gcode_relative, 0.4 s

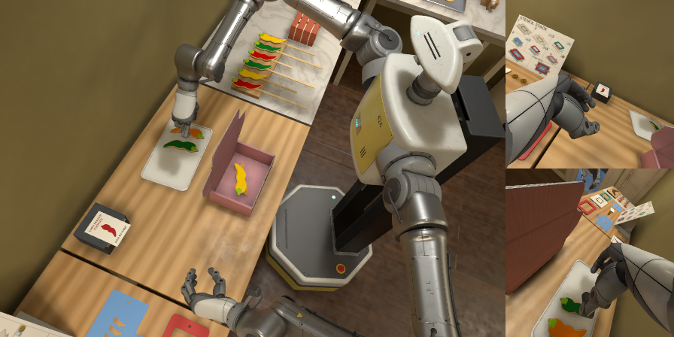R 653 -74 189, -6 -11 -99, 25 96 -12, 28, tips 15 20 122, 17 82 124, 7 47 80, -11 43 71. L 571 406 209, 21 -79 -58, -97 -26 0, 30, tips 15 -27 134, 25 -74 136, 6 -73 135, -11 -75 131. Base. Camera 533 596 1145, -8 -48 -87, -99 -3 11

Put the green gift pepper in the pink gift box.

T1 G91 G1 X34.2 Y-28.5 Z-95.9 A4.9 B-1.8 C11.2 S27.8
T2 G91 G1 X0.0 Y0.0 Z0.0 A0.0 B0.0 C0.0 S29.6
